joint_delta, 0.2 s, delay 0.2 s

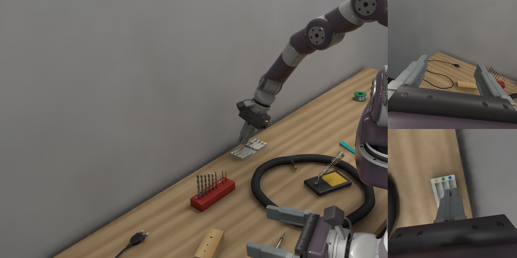R joints 14 61 53 30 -133 -26 -131, 575 -245 58, 34 25 -91, 92 -29 27, 3. L joints 102 63 32 120 -96 -81 149, 246 368 251, 100 5 -7, 5 -100 7, 94. Torso joints 911. Camera 13 945 796, 48 -75 -46, -86 -51 -7

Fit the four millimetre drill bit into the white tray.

R489578451465499500512497
